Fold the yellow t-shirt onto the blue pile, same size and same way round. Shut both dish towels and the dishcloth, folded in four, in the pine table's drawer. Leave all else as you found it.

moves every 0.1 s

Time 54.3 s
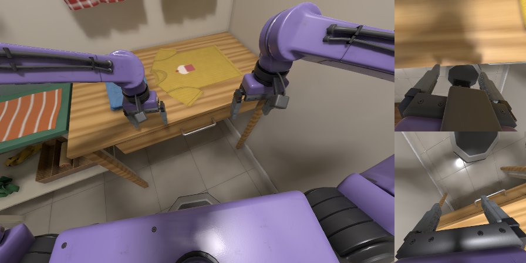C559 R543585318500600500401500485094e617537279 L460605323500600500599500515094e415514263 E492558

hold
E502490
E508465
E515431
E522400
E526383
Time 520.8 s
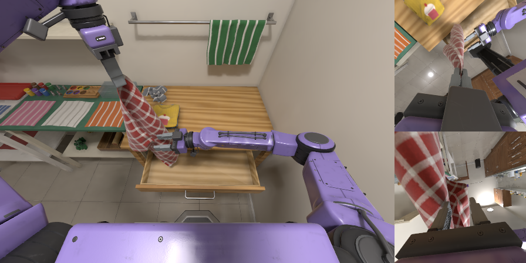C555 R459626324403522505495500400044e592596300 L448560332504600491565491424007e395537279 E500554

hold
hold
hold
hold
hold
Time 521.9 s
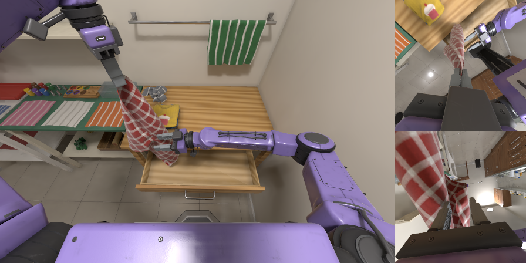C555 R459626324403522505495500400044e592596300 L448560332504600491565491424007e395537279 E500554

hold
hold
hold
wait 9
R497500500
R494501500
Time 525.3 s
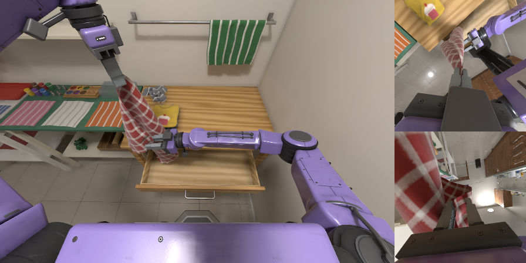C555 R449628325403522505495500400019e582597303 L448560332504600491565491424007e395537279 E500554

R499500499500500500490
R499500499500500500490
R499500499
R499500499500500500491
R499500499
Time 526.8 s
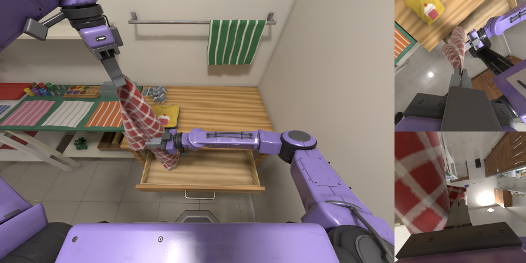C555 R448628325403522505495500400002e581597303 L448560332504600491565491424007e395537279 E500554

hold
hold
hold
hold
hold
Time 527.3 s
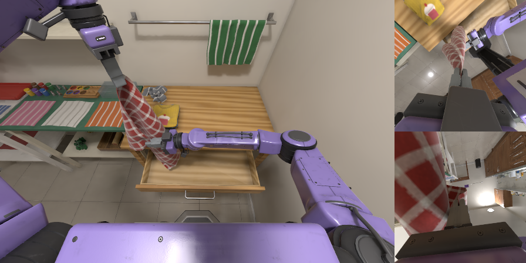C555 R448628325403522505495500400002e581597303 L448560332504600491565491424007e395537279 E500554

hold
hold
hold
R507499499500500498500 L501500500500497499500
R514498499500499496500 L502500500499493497500
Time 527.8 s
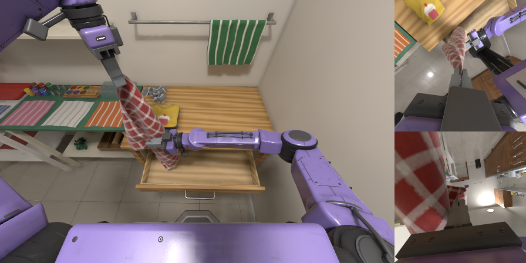C555 R449628324403523505495500400002e582597303 L449560332504600491566490425007e395537278 E500554

R524496498500499492500 L503499500499487495500
R531494498500498490500 L504499501499483493500
R535492498500499488500 L505499502499480492500
R537491498500498488500 L506500502499479492500
R537490498500498487500 L506500502498479492500
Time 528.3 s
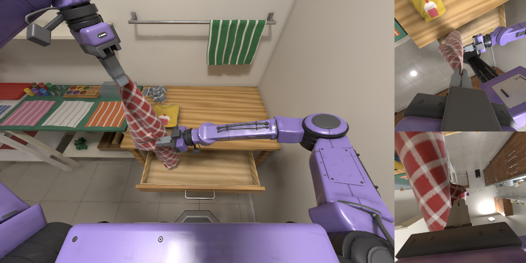C555 R462626324407536503497501400002e589580304 L450560333516598492581482444007e393538277 E500554

R537490499499498487500 L507499502499479492500
R537489499499498487500 L507499503499479492500
R537488500499499488500 L507499503499478492500
R537487499500498488500 L508500503498479491500
R537486499500498487500 L508500503498479491500
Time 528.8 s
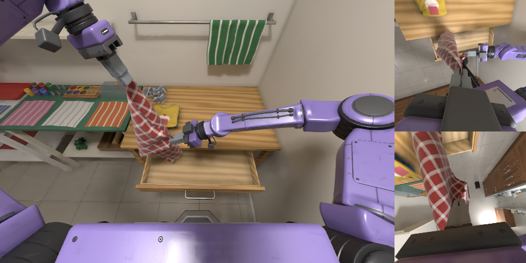C555 R477621323414551501499500400002e596560300 L453560334529596497591471470007e390539275 E500554

R537486499500498487500 L508500503497479492500
R538485501499499486500 L508499502495479493500e495504497
R538483502499499486500 L509500502493480493500
R538481503500500486500 L510500502491481493500
R538479504500500486500 L511500502490481493500
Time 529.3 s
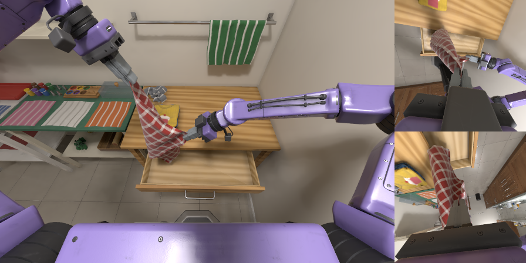C555 R492614324425566500500500400002e601543291 L457560335539592499592461500007e388540273 E500554

R539477506500500486500 L512500502490481493500
R539476507500499486500 L513500502490481493500
R538475508500499486500 L514501502490481493500
R538475509500500485500 L514501502490481493500
R537475510500500485500 L514501502490481493500
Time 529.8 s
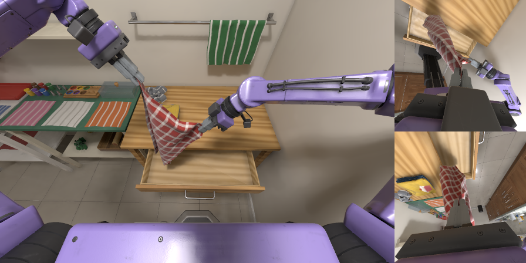C555 R507605327439579500500500400002e604532281 L462560336548587498584454530007e388540273 E500554

R536475510500500485500 L514501502490481493500e498503500
R535476509499500486500 L514501503490481492500
R534477509500500486500 L514502503490481493500
R533479508500500486500 L514502503489481493500
R532480508500500487500 L514502502488482493500
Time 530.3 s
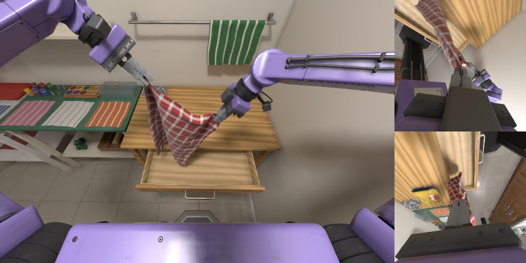C555 R521595330455589501500500400002e604525273 L468561337557582499567454557007e388540273 E500554

R531480507500500488500 L514502501486483493500
R530481508500499488500 L514503501485484493500
R529481508500499489500e497493493 L514504502485484494500
R528482508499500489500e496493495 L515505502485484494500
R528482507500500489500e496493495 L515506502485484494500
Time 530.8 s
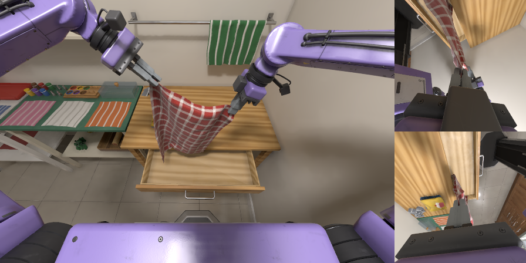C555 R533588334469595500500500400002e603522270 L474563338565576497547463580007e389540274 E500554

R527483507500500489500 L515506501485485493500
R526484507500500489500 L515507501485485493500
R526484507500500489500 L514507502485484493500e499505503
R525484507500500489500 L515507502485484493500
R524484507500500489500 L515508503485484493500
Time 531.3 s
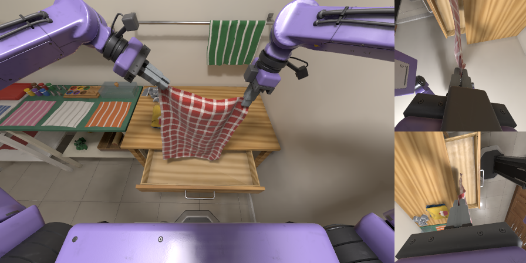C555 R544581336483599500500500400002e600519267 L480566338572569497525478594007e389541275 E500554

R523485507500500489500 L516509502485484493500
R523485507500500489500 L515509502485484494500
R521486506500500489500 L515509502485485494500
R518488506500500491500 L513507502488487495500
R513492504500500493500 L510506502490490496500
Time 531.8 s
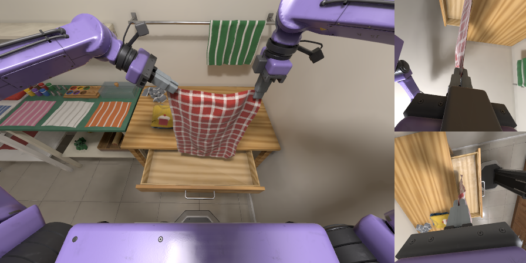C555 R552576339497600500500500400002e596516267 L486569339578562499504496600007e389541276 E500554

R508495503
hold
hold
hold
L500500500
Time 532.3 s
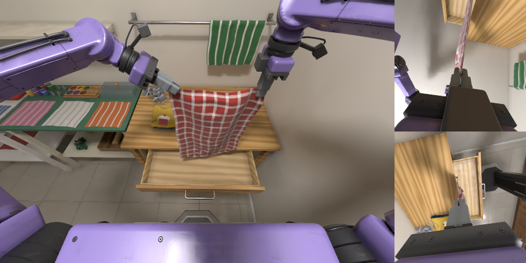C555 R554575340500600500500500400002e595515267 L487570339579561500500500600007e389541276 E500554

hold
hold
hold
hold
hold
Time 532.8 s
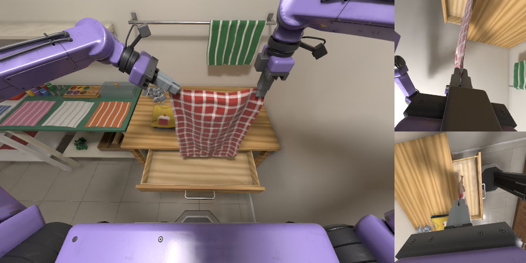C555 R554575340500600500500500400002e595515267 L487570340579561500500500600007e389541276 E500554

hold
hold
hold
hold
hold
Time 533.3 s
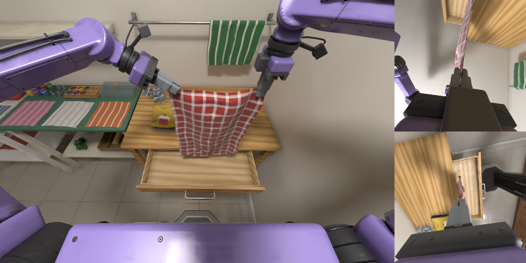C555 R554575340500600500500500400002e595515267 L487570340579561500500500600007e389541276 E500554

hold
hold
hold
hold
hold
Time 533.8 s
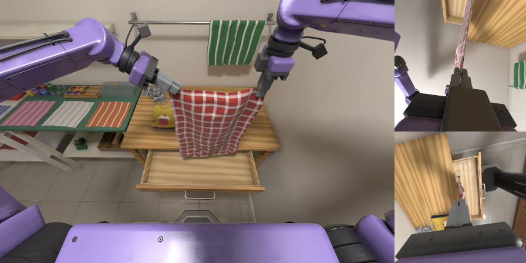C555 R554575340500600500500500400002e595515267 L487570340579561500500500600007e389541276 E500554

hold
hold
hold
R501510500 L499510500
R503522501 L497522500
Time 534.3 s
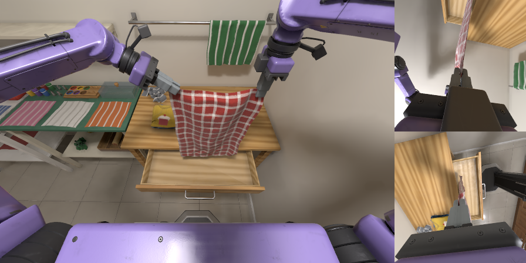C555 R554576340500600500500500400002e595515267 L487571340579561500500500600007e389542276 E500554

R505536503 L496536502e494515503
R506543505 L495543505e494518505
R505542509502500500500 L495543509502500500500
R503537514505499500500 L496537514504499500500
R501529524509499500500e504511512 L498529522509499500500
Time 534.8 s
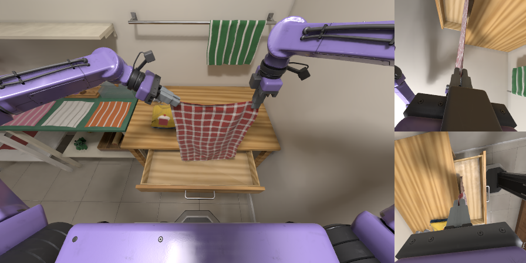C555 R556592343500600502500502400002e598519271 L485587343579561501500497600007e387547277 E500554

R500522534514500500500e501511514 L499523532513500500500
R500517547517500500500 L500518544516500500500
R500514555518500500500 L500516552517500500500
R500513558518500500500 L500514555518499500500
R500512557519500500500 L499514553518499500500
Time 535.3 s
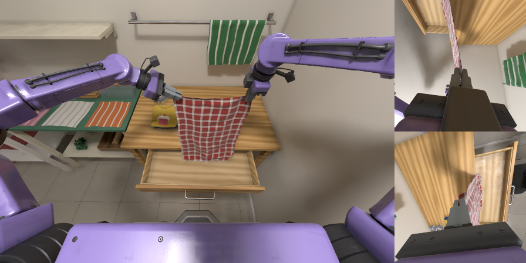C555 R556599362500597523500523403002e596523278 L485594361579559514500476597007e392551285 E500554

R500511552519500500500 L499513549518499500500e513517519
R500510549519500500500 L500512545518500500500
R500510546518500500500e493511515 L500512543518499500500
R500510545518500500500 L500512542517499500500
R500511543518500500500 L499513541517499500500
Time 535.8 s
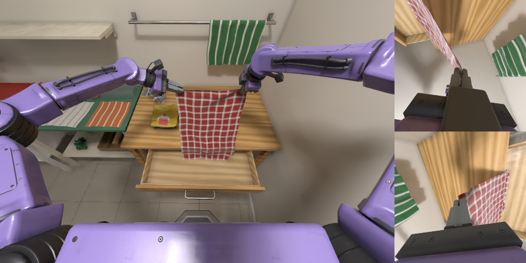C555 R556604382500589546500546411002e592527285 L485600379579554528500454589007e397559292 E500555

R500511541517500500500 L499513539516499500500
R500512539515500500500 L500514536515500500500
R500513537513500500500 L500515535513499500500
R500514535512500500500 L500516533511499500500
R500515534511500500500 L500517533510499500500
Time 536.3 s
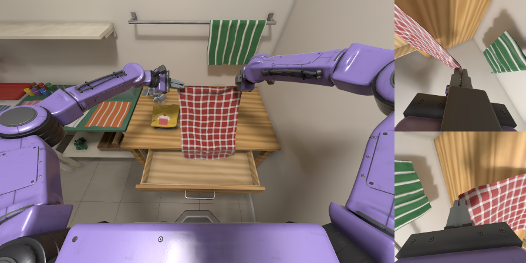C555 R556610397500579562500562421002e586532292 L485606394579548538500438578007e404567298 E500554

R500516533511500501500 L500517531510500500500
R500516530511500500500 L500518529510500500500
R500514525509500500500e486514513 L500515523509500500500
R500510518507500500500 L500511517507499500500
R500505511 L499506510
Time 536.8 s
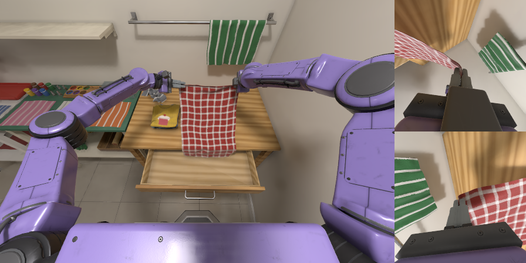C555 R555616407500571571500571429002e580538297 L485612404579543543501429571007e412575302 E500554

R501502505503500500500
L500500501
hold
hold
hold
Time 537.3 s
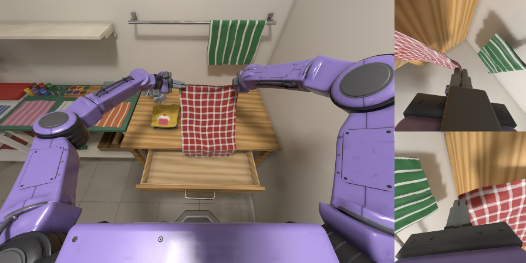C555 R556616408500570572500572430002e579539298 L485613405579543544500428570007e412576303 E500554

L500500500
hold
hold
hold
hold
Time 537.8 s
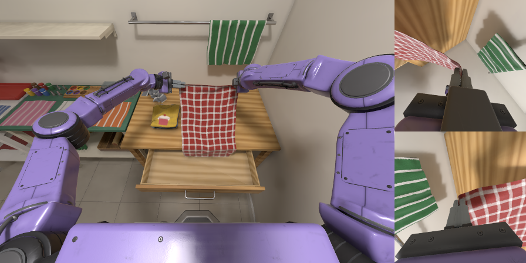C555 R556616408500570572500572430002e579539298 L485613405579543544500428570007e412576303 E500554

hold
hold
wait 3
R500496501 L500496501
R500492502 L500492502
R500487503 L500487503
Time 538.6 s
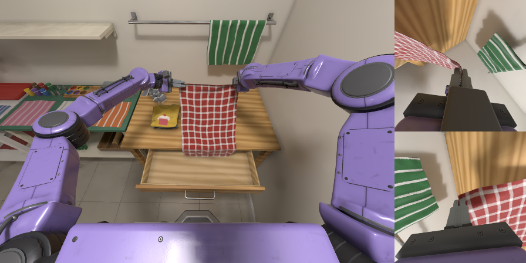C555 R556615409500570572500572430002e580539298 L485611405579543544500428570007e413576303 E500554

R500483504 L500483504
R500481505 L500481505
R500480506 L500480506e505496503
R500479506 L500480506e507496503
R500480506 L500480506
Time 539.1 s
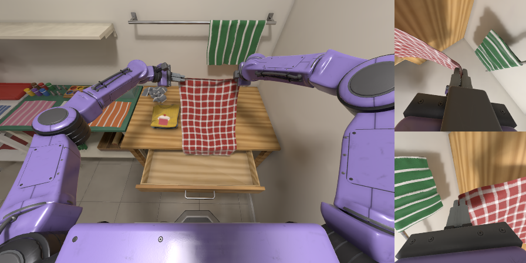C555 R555607411500570572500572430002e581538298 L485604407579543544500429570007e414573304 E500555

R500483505 L500483505
R500487503 L500487503
R500492502 L500492502
R500496501
hold
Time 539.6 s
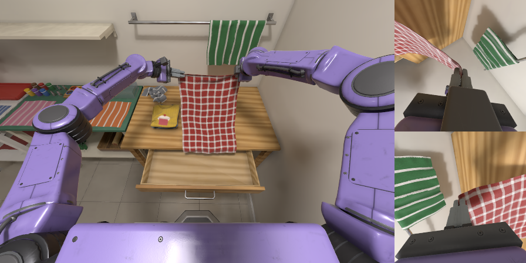C555 R555603412500570572500572430002e582538297 L485600408579543544500428570007e416571304 E500554

hold
hold
hold
hold
hold
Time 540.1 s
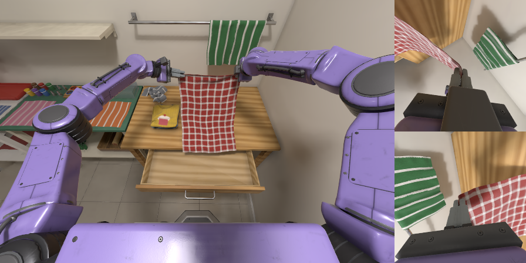C555 R555603412500570572500572430002e582538297 L485600408579543544500428570007e416571304 E500554

hold
hold
hold
hold
hold
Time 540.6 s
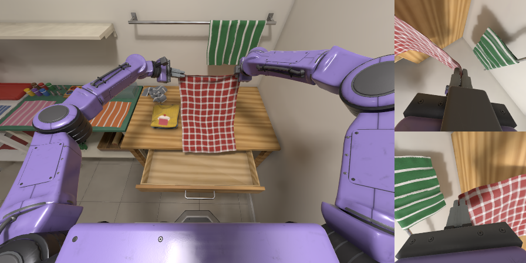C555 R555603412500570572500572430002e582538297 L485600408579543544500428570007e416571304 E500554

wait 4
R500507500 L500507499
R501516500 L500516499
R501527500 L500528500
R501536500 L500536500
R500541500e493514509 L500540501
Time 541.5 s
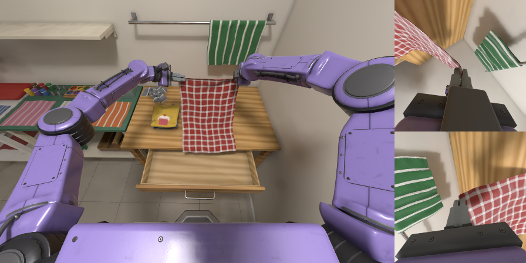C555 R556610412500570572500572430002e580540299 L485607408579543544500428570007e417575305 E500554

R500542500 L500542500
R500543498 L500543499
R500542497 L500543497
R500542494 L500543494
R500542491 L500542491
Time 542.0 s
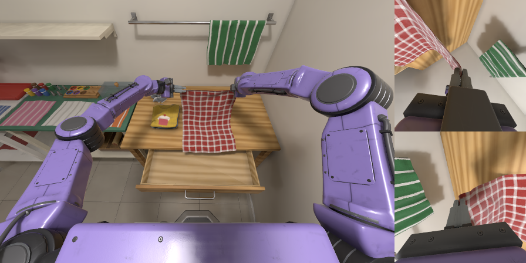C555 R556628411500570572500572430002e575546303 L485624408579543544500428570007e419584305 E500554

R500540487e475507506 L500541487
R501540483 L500539483
R501537476 L500537477
R501535470 L499534471
R500531465 L500532465e471516483
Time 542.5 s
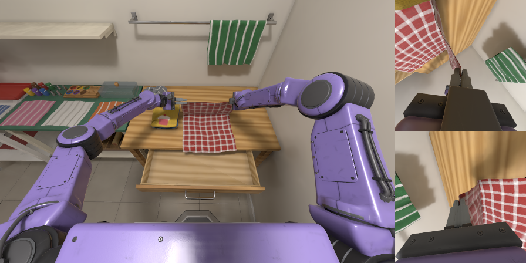C555 R556644404500570571500571430002e574550304 L486640401579543544500428570007e414591301 E500554

R499529463 L500530461
R499526462 L500528459
R498526460 L499527459
R499524460 L500526458
R499524459 L500525458
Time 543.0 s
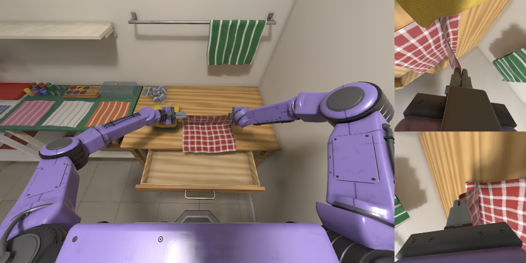C555 R556655388500570572500572430002e589555302 L485652385579543544500428570007e403596294 E500554

R500524459 L501524458
R500524459 L500524459
R500525460 L500524460
R500525462 L500525462
R500525464 L500525463
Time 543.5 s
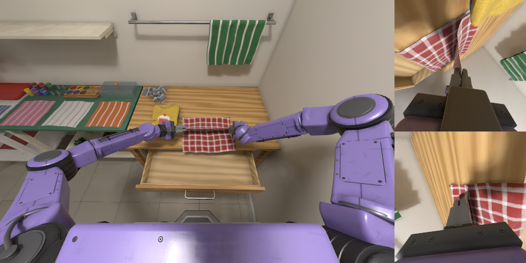C555 R556665372500570572500572430002e597561300 L485662368579543544500428570007e395600285 E500554

R500526465 L500526464
R500526465 L500526465
R500527465 L500526465
R500526466 L500527466
R500526468 L500526468
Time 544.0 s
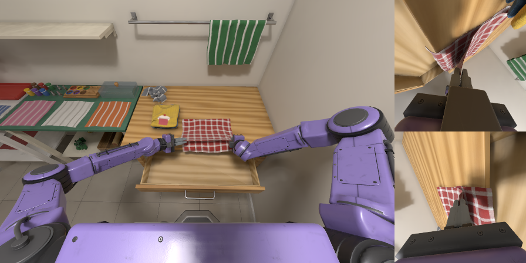C555 R556676358500570572500572430002e601569299 L485672354579543544500428570007e391608277 E500554

R500522473 L500522474
R500518480 L500517480
R500511488 L500511488
hold
hold
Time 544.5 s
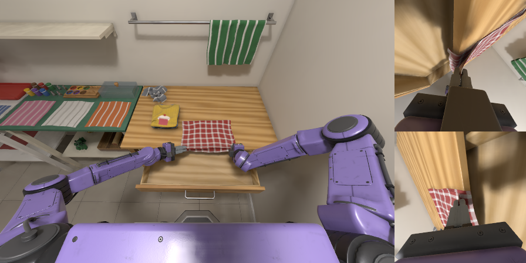C555 R556682350500570572500572430002e602575299 L485679346579543544500428570007e391613271 E500554

hold
hold
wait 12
R500498501500500500510 L500498501
R500497503500500500517 L500496503500500500512
R500495504 L500495504
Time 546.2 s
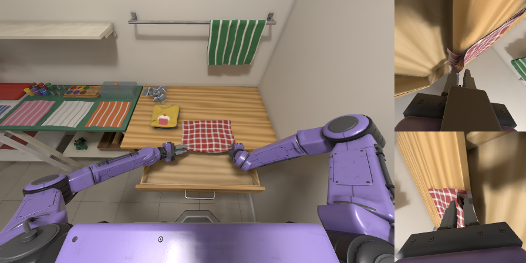C555 R556682350500570572500572430019e602575299 L485678347579542544500428570019e391612271 E500554

R500495505500500500509 L500495505500500500509
R500495505 L500495505
R500495505 L500495505
L500496503
hold
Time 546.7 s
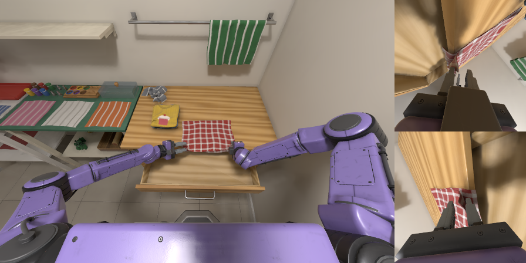C555 R556680352500570572500572430028e602573299 L485677348579543544500428570028e391611273 E500554

hold
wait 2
R500499495499500500500 L496499498
R500499490498500500500 L492498495
R500498484496500500500 L488497491
R500496480495500500500 L486495487
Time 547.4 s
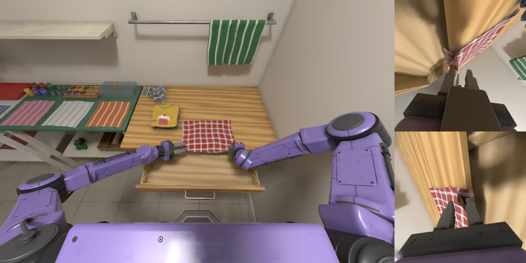C555 R556679349500571570500570429028e602572298 L483676347579543544500428570028e389610271 E500554

R500494480495500500500 L486494485
R499491482494499500503 L487493483500500500510
R496485486490496497500 L490492481
R493478489486493495500 L493492479500500500510
R488472491483490492500 L496491478
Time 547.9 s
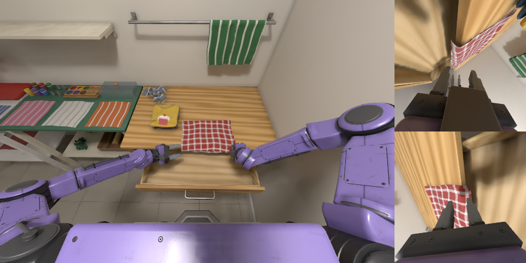C555 R554674343499580560506560420031e602564297 L478673339579543544500428570047e383607266 E500554

R484470492482488492504 L497492478500501499507
R479473494484485491500 L498493480
R476479498487483491500 L499494482500500500506
R472484501490481491500 L500495484500500500500
R469487504491480491504 L500496486500500500505
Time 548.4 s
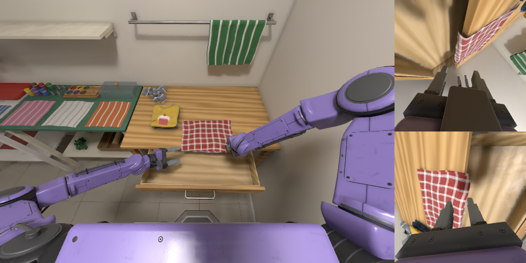C555 R546665341499590544531542415039e587544299 L478670332579542544500428570065e380604261 E500554

R465489504492479491500 L500496487
R462490505492479491500 L500497487500500500506
R461492506492479491500e431482495 L500497488
R460493508492479492504e449493497 L500498488500500500506
R459495507492479493500e477505503 L500497488
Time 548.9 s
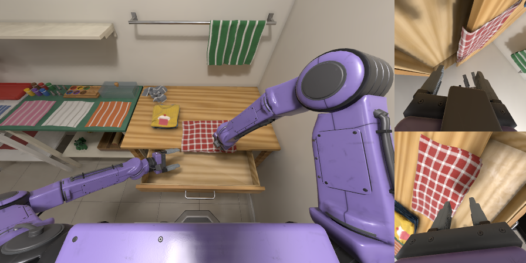C555 R531662344499594533559527424043e561536298 L478669327579542544500428569077e379604257 E500554

R460497506492479493500e499516509 L500498488500500500503
R462499505493478494500 L501497489
R463500506494477496503 L501498488500500500503
R463500506495477497500 L501497489
R463500506495477497500 L500497488500500500504
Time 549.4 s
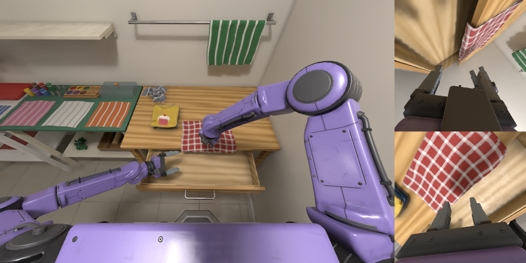C555 R515661346498597524582516444046e561543302 L478668322579542544500428569087e377603254 E500554

R463500506495477497500 L500497489
R463501506495477498503 L500498489500500500503
R462502507495477498500 L501498490
R462502507496477498500 L500498489500500500503
R462502507496477497500 L500498489
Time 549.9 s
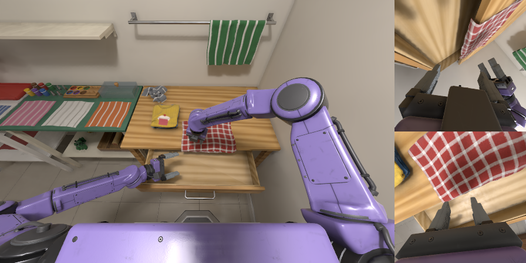C555 R499662349495599516596509473049e559554306 L478667317579542544500428569093e376602251 E500554

R463502506496477497503 L500498490
R468501506496481498500 L500499491
R476501504497485499500 L501498494
R486501503
R493501501500496500500
